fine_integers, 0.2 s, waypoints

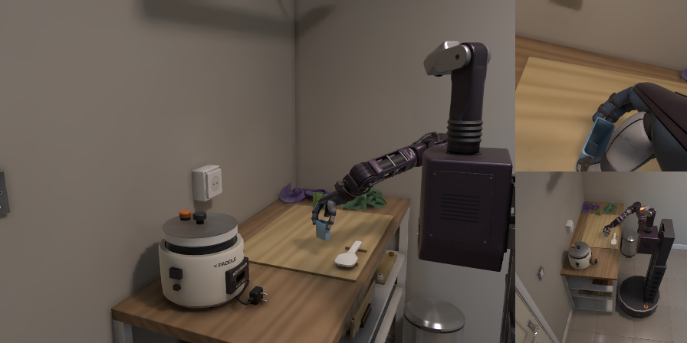R 440 -276 115, 17 30 -94, 87 -49 0, 40, tips 13 11 104, 20 64 105, 6 64 105, -8 35 47, -18 35 43. Base. Camera 20 975 588, 44 -87 -22, -89 -45 -3
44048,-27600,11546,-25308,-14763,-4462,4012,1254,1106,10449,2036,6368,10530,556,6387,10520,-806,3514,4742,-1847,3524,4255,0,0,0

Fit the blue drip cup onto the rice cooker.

44041,-27561,14117,-25307,-14762,-4465,2533,1440,3486,9947,1899,5144,10215,501,5239,10126,-906,3614,4642,-1823,3530,4239,-3,-9,0
